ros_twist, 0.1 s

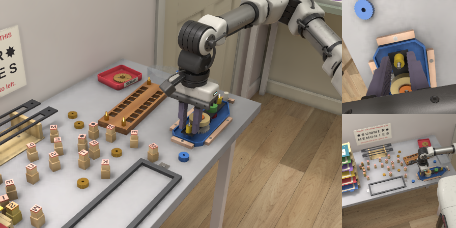R 576 210 40, 0 0 -100, 98 19 0, 25. Camera 60 888 602, 55 -65 -53, -74 -67 5

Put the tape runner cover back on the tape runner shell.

twist: {linear: {x: -0.001, y: 0.001, z: 0.087}, angular: {x: 0.00, y: 0.00, z: 0.00}}
gripper: {position: 0.025}
